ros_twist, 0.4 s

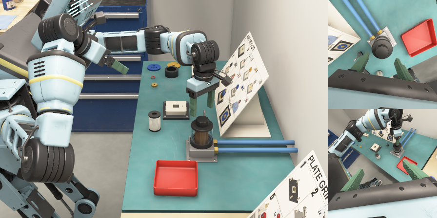R 338 -143 432, 35 65 -68, 84 -54 -9, 110. L 588 45 185, -1 0 -100, -62 -78 1, 71. Base. Camera 678 -1134 925, -16 83 -53, 98 18 -1

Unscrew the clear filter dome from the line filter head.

right_twist: {linear: {x: 0.000, y: 0.000, z: 0.000}, angular: {x: 0.00, y: 0.00, z: 0.00}}
right_gripper: {position: 0.110}
left_twist: {linear: {x: 0.007, y: -0.001, z: -0.037}, angular: {x: 0.02, y: -0.02, z: -0.07}}
left_gripper: {position: 0.058}
cmd_vel: {linear: {x: 0.000, y: 0.000}, angular: {z: 0.000}}
